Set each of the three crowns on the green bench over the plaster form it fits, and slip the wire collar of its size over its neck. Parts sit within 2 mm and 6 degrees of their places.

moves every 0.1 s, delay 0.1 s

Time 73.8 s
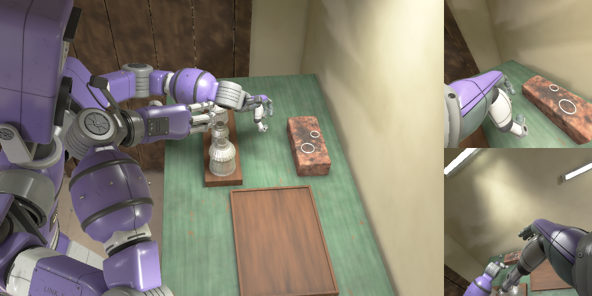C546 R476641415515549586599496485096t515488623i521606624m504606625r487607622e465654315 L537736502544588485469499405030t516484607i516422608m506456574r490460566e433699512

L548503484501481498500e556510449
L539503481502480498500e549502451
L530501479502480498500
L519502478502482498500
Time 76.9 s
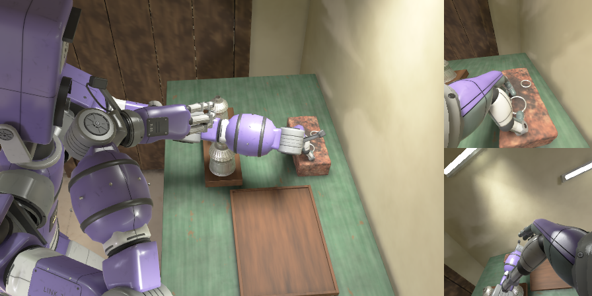C546 R476642415514549586599496485096t515488623i521606624m504606625r487607622e465655315 L565750487549587509518500402024t517480607i517426607m506456573r490460565e471702466

Lm500500497r500500497
hold
Lm500500497r500500497
hold
L500498500m500500497r500499498
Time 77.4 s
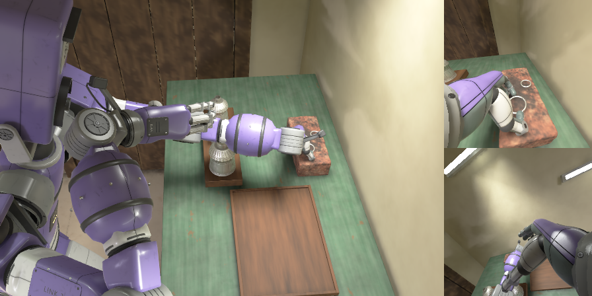C546 R476641415514549586599496485096t515488623i521606624m504606625r487607622e465655315 L565750487549587509518500402024t517480606i517426607m506456568r490460559e471702466

L500493500
L500486500t500496499i500504499m500499498r500499499
L500482500t500497499i500503499m500499500r500499500
L498476500m500500501r500500501
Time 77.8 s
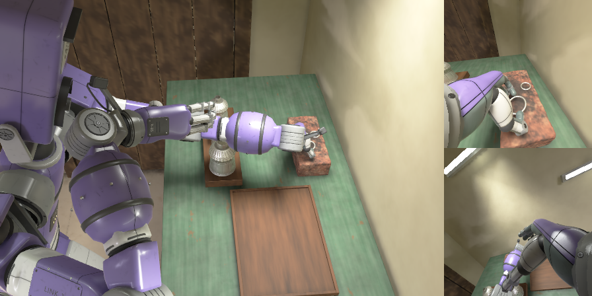C546 R476641415514549586599496485096t515488623i521606624m504606625r487607622e465655315 L565746487548587509518500402024t517480607i517426607m506456565r490459558e471701467

L496467500m500501502r500500502
L491459499500501500500e497493519
L486453499500503501500e494493525
L475457500500507501500
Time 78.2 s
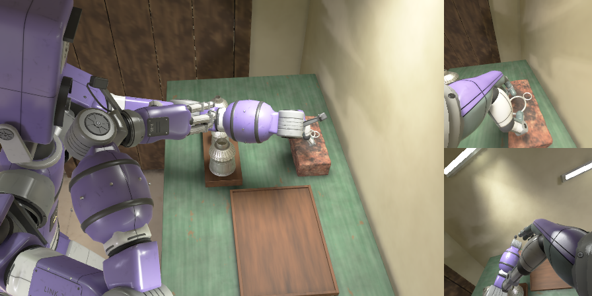C546 R476641415514549586599496486096t515488623i521606624m504606625r487607622e465654315 L562731487549587508517500401023t517480606i517426607m506456567r490458560e470700472

L462469499500512500500
L451482499500516500500t500496499i500504499
L447494499500519501500m500499499r500500499e454511550
L448499499500520501500r500499498e451504548
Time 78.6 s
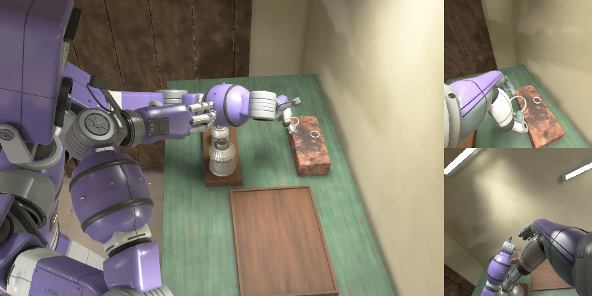C546 R476641415514549586599496486096t515488623i521606624m504606625r487607622e465655315 L546719486550587500499500400023t517480606i516426607m506456567r490458560e460703488

L449501499500520501500m500499498e449498545
L451502499500520501500e449490542
L454502499500520501500e449481541
L459502500500520501500e450470538
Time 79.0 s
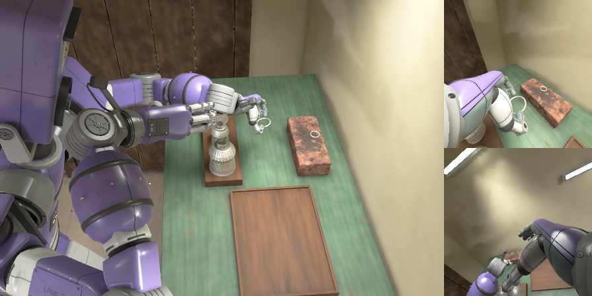C546 R476642415514549586599496486096t515488623i521606624m504606625r487607622e465655315 L525720485548587487471501404024t517480606i516426607m506455565r490457558e439702507

L464503500500520501500e453456535
L472502499499517501500
L480502499499513501500
L487500499500511500500e488420512
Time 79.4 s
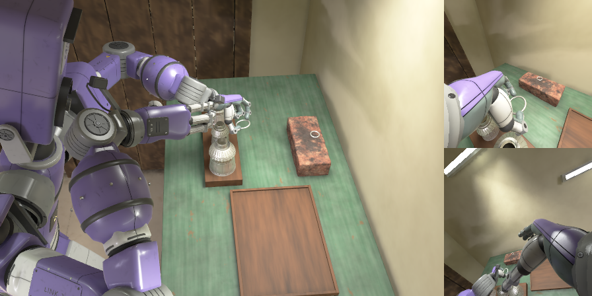C546 R476642415514549586599496486096t515488623i521606624m504606625r487607622e465655315 L511721484542587475448501415024t517480606i516426607m506455565r490457558e420686521

L490501497500510500500e499412503
L488501499499510501500e501421494
L483504499499514501500t500496499e495437490
L480503502500517501500t500497500i500502500e486452491
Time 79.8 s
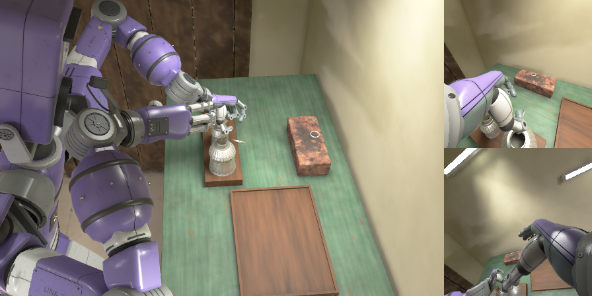C546 R476641415514549586599496485096t515488623i521606624m504606625r487607622e465654315 L506721483538587469435501424019t517476606i517430607m506455565r490457558e417655523

L480503502500518501500t500500501i500502501m500501510r500502508e485466492
L489502501t500498501i500504501e491483496
L496501500500504500500t501499501i500501501
Lt500498499i500502499m500500501r500500501
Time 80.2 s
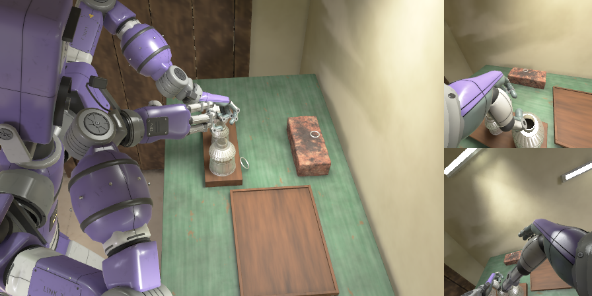C546 R476641415514549586599496486096t515488623i521606624m504606625r487607622e465654315 L500722483531587462422501437015t517474606i517433608m506456574r490460565e413640520

Lt501500500i500501500r500500501
Lt500501500
L505501501500498502500t500503501i500498501
L511502503501496504500t499507501i499493500
L521504506503494507500t498509501i498489500m500500501
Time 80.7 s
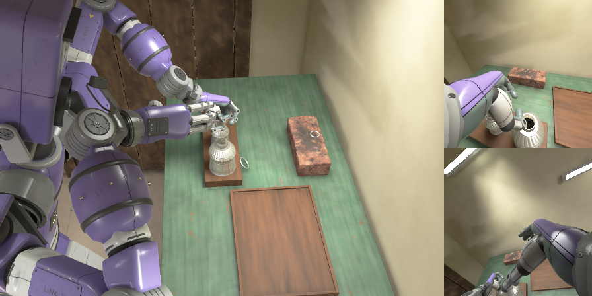C546 R476641415514549586599496485096t515488623i521606624m504606625r487607622e465655315 L500722483530588463422500437015t517475607i517433608m506457574r490460566e413640520

L529506508504492510500t498508500e532510497
L533507510504490512500t499504500e542501489
L535507510504489512500t500502500i500498500e550487478
L536507508504489512500
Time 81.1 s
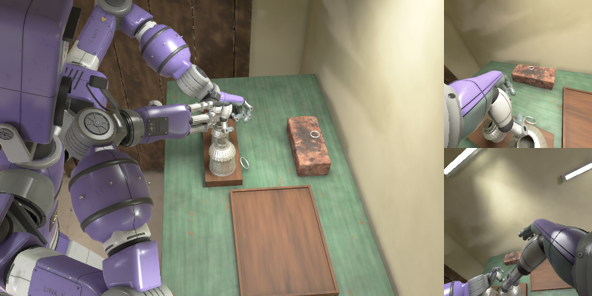C546 R476641415515549586599496485096t515488623i521606624m504606625r487607622e465654315 L511725487522593470431493428029t515484607i516422608m506457575r490460566e426642518

L539507508504488513500
L538509507504488513500
L535510506505487514500
L529512505505487514500e542517468
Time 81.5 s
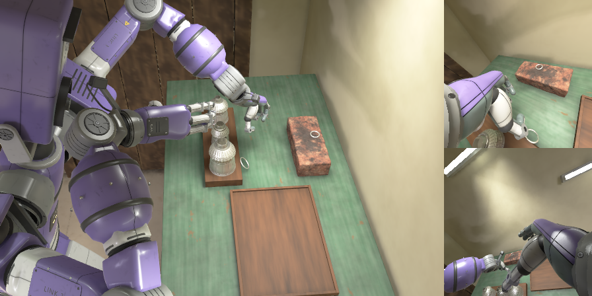C546 R476641415515549586599496485096t515488623i521606624m504606625r487607622e465654315 L525728491508597478445486417030t516485607i516421608m506457575r490460566e449636503

L522514502505487513500e535527475
L517516502505487514500e530534478
Re500501500 L515517501505488514500e530537474
L511517500504489513500
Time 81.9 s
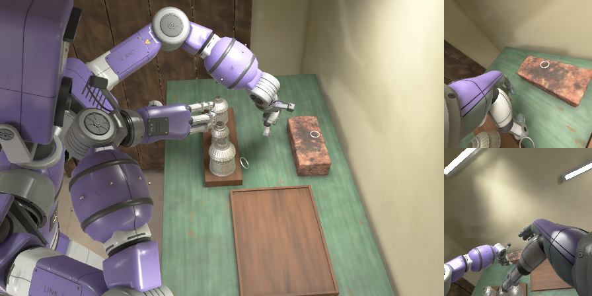C546 R476641415515549586599496485096t515488623i521606624m504606625r487607622e465654315 L535734493491598484465482408030t516485607i516421608m506457575r490460566e465646491

L507513499503491509500
L505509498503493506500e514525482
L505508497503495505500e509532489
L500511498503495507500e505538492
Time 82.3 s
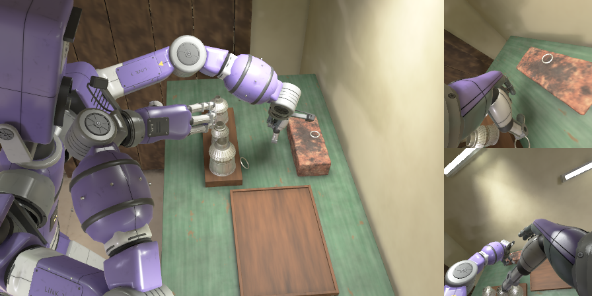C546 R476642415514549586599496485096t515488623i521606624m504606625r487607622e465655315 L538740492478597486481482403030t516485607i516421608m506457575r490460566e474658481

L485517494503493508500e500525499
L470521488502493507500
L461518484502496504500
L459513484
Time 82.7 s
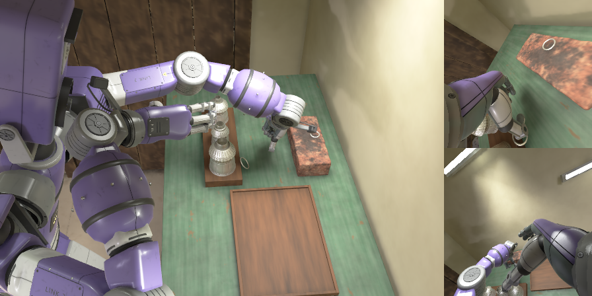C546 R477642415514549586599497485096t515488623i521606624m504606625r487607622e465655315 L532747489469594487491484402030t516485607i516421608m506457575r490460566e475669480

L466510487
L476507491
L487504495
L494502498
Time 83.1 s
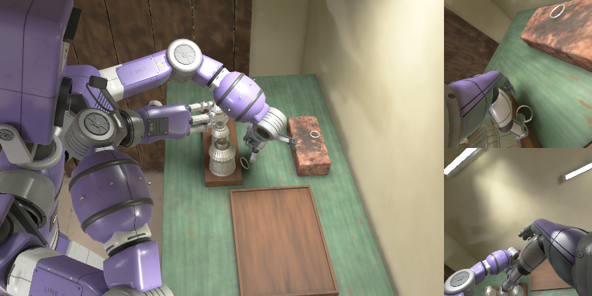C546 R476641415514549586599496486096t515488623i521606624m504606625r487607622e465655315 L518751484469594488493485401030t516485607i516421608m506457575r490460566e470666489

L498500499
hold
hold
L500502500
L499509499
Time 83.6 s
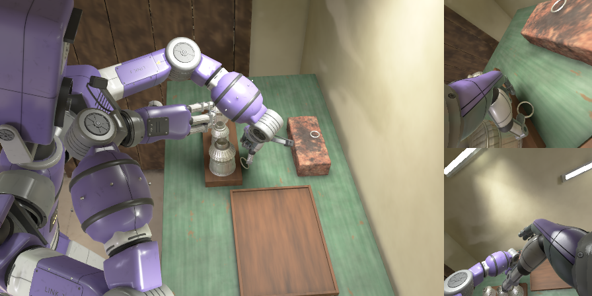C546 R476642415514549586599496485096t515488623i521606624m504606625r487607622e465655315 L517751483468594488493485401030t516485607i516421608m506457575r490460566e469665490

L498516498499499500500
L497518498499499499500
L496517498
L496512499
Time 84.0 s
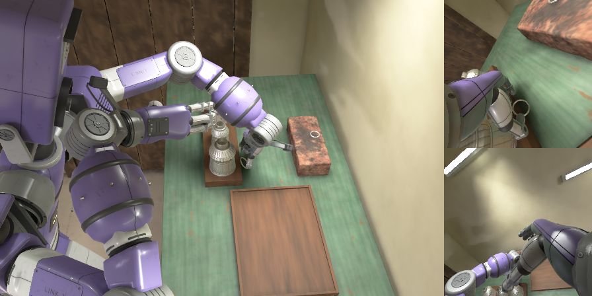C546 R476642415514549586599496485096t515488623i521606624m504606625r487607622e465655315 L516757482469594487494484401030t516485607i516421608m506457575r490460566e470668489

L495509500
L495506500
L494505500
L496503499
